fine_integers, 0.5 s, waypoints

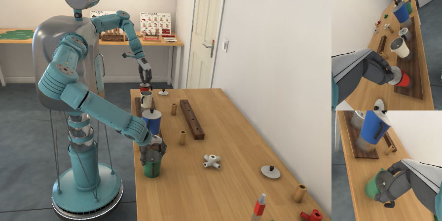R 373 -508 877, 0 0 -100, 79 61 0, 71, tips 15 4 125, 21 90 126, 4 90 126. L 387 130 956, 0 0 -100, -61 79 0, 10, tips 15 -33 124, 21 -59 125, 4 -56 125. Base. Camera 281 -1303 1532, 15 87 -48, 99 -14 5
37284,-50800,87711,-13896,-28159,-63,7120,1531,366,12453,2122,8973,12558,396,9000,12550,38699,13002,95579,10106,-29732,7,1017,1540,-3267,12399,2063,-5935,12480,397,-5632,12517,0,0,0

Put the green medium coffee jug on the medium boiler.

37280,-50803,87704,-13896,-28160,-65,5623,1558,1472,12489,2092,8314,12603,399,8617,12535,38738,13089,94622,10111,-29732,2,0,1475,-4257,12104,2029,-5447,12321,394,-5147,12271,3,-10,0
